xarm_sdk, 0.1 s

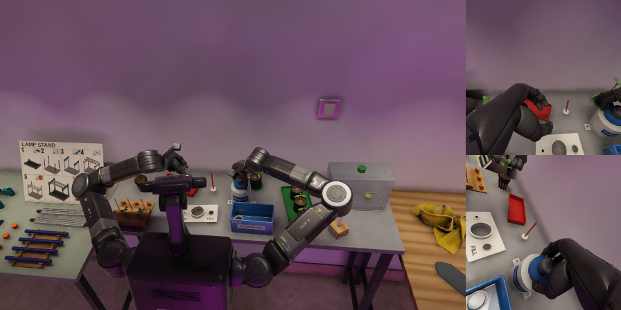R 485 -130 131, 0 0 -100, 79 62 0, 49, tips 15 16 125, 22 80 126, 4 80 125, -12 72 122, -27 74 109. L 446 87 225, 17 -47 -87, -94 -34 0, 31, tips 15 -24 124, 23 -70 126, 6 -70 125, -10 -40 66, -21 -39 60. Base. Camera -469 -251 1089, 76 12 -64, 11 -99 -5
right.set_servo_cartesian([485.0, -130.2, 131.1, 179.9, 0.0, 128.1])
right.set_gripper_position(430)
right.move_thumb(15.1, 16.0, 124.5)
right.move_index(22.0, 79.5, 125.5)
right.move_middle(4.4, 79.6, 125.4)
right.move_ring(-12.5, 71.6, 121.7)
right.move_little(-27.2, 73.7, 109.3)
left.set_servo_cartesian([446.0, 87.5, 224.6, 179.8, -30.0, -69.7])
left.set_gripper_position(276)
left.move_thumb(14.8, -23.7, 124.0)
left.move_index(23.5, -70.1, 125.6)
left.move_middle(6.3, -69.8, 124.9)
left.move_ring(-9.7, -40.4, 66.4)
left.move_little(-21.3, -39.1, 60.0)
base.move(0.0, 0.0, 0.0)

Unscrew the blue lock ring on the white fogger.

right.set_servo_cartesian([486.2, -130.8, 130.9, 179.9, 0.0, 128.5])
right.set_gripper_position(301)
right.move_thumb(17.1, 47.5, 115.5)
right.move_index(20.5, 60.0, 122.1)
right.move_middle(4.4, 67.1, 123.0)
right.move_ring(-12.5, 71.5, 121.7)
right.move_little(-27.1, 73.5, 109.3)
left.set_servo_cartesian([446.2, 87.3, 224.4, 179.7, -29.9, -69.7])
left.set_gripper_position(278)
left.move_thumb(14.7, -23.5, 124.0)
left.move_index(23.2, -69.9, 124.9)
left.move_middle(6.3, -69.9, 124.9)
left.move_ring(-9.7, -40.4, 66.5)
left.move_little(-21.1, -39.1, 60.1)
base.move(0.1, 0.0, 0.0)
